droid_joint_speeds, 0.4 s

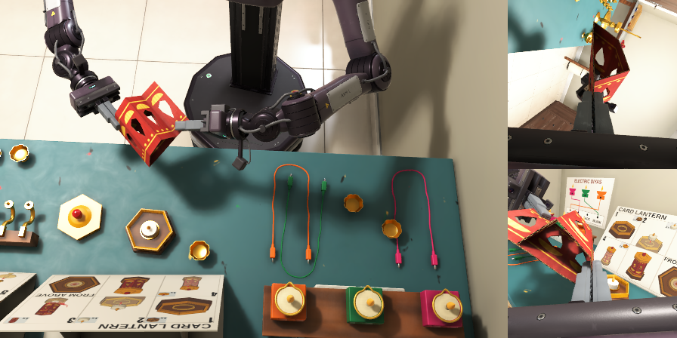R joints 8 71 -29 110 -1 28 -133, 546 -185 983, 59 81 0, 78 -57 25, 1. L joints 46 31 -33 96 -65 12 -23, 533 -27 1020, 10 -94 -31, 36 -26 90, 1. Torso joints 672. Camera 1007 241 2035, -37 -7 -92, -24 97 2

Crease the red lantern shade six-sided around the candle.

[0.03, 0.03, 0.18, 0.02, -0.12, -0.01, 0.66, 1.00, -0.07, 0.01, 0.03, 0.03, 0.09, 0.03, -0.10, 1.00, 0.000]
